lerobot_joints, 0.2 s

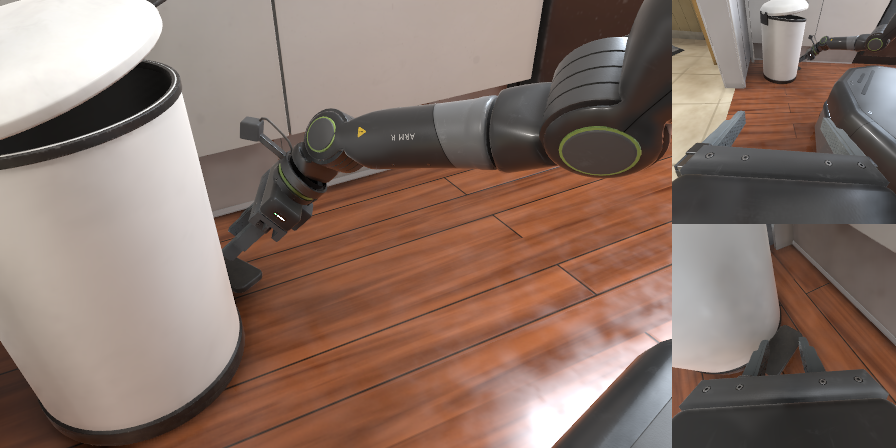R joints 19 25 54 -117 39 -52, 633 -382 89, 69 26 -67, 35 -94 0, 42. L joints -52 69 120 -22 34 -123, 254 327 290, 54 -76 -36, -81 -59 1, 110. Torso joints 107. Camera 271 68 488, 34 -75 -57, -93 -37 -7
{"right_j1.pos": 19.2, "right_j2.pos": 25.3, "right_j3.pos": 54.3, "right_j4.pos": -117.4, "right_j5.pos": 39.1, "right_j6.pos": -52.5, "right_grip.pos": 38, "left_j1.pos": -51.6, "left_j2.pos": 68.9, "left_j3.pos": 119.9, "left_j4.pos": -22.4, "left_j5.pos": 33.6, "left_j6.pos": -123.1, "left_grip.pos": 100, "t1.pos": 106.7}

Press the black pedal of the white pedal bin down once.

{"right_j1.pos": 14.8, "right_j2.pos": 29.3, "right_j3.pos": 63.0, "right_j4.pos": -116.8, "right_j5.pos": 42.1, "right_j6.pos": -47.6, "right_grip.pos": 75, "left_j1.pos": -51.6, "left_j2.pos": 68.9, "left_j3.pos": 119.9, "left_j4.pos": -22.5, "left_j5.pos": 33.6, "left_j6.pos": -123.1, "left_grip.pos": 100, "t1.pos": 106.8}
